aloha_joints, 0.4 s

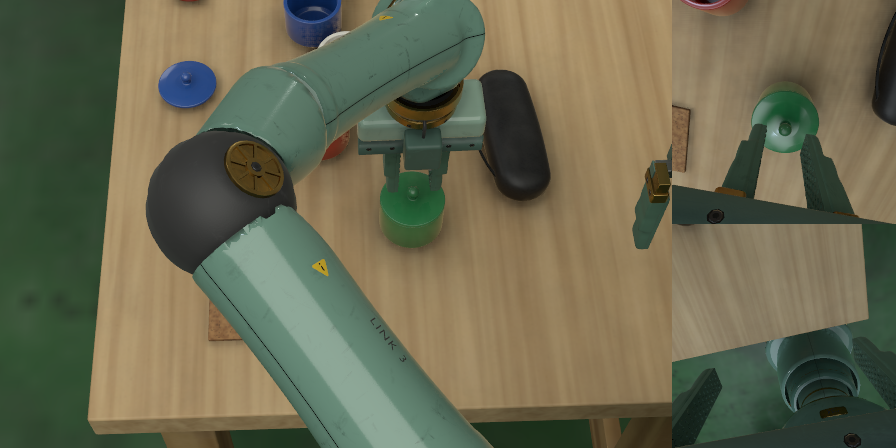R joints 122 4 -86 96 -108 113 -124, 408 54 224, 0 0 -100, 0 -100 0, 110. L joints -48 139 45 93 134 -78 62, 553 283 92, 0 1 -100, 2 -100 -1, 30. Torso joints 228. Camera -35 358 998, 51 0 -86, -3 -100 -2
[-0.835, 2.433, 0.787, 1.632, 2.340, -1.360, 1.087, 0.27, 2.127, 0.069, -1.507, 1.677, -1.886, 1.980, -2.165, 1.00, 0.228]

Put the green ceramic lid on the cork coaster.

[-0.879, 2.440, 0.777, 1.632, 2.290, -1.300, 1.082, 0.27, 2.127, 0.069, -1.507, 1.678, -1.885, 1.980, -2.165, 1.00, 0.228]
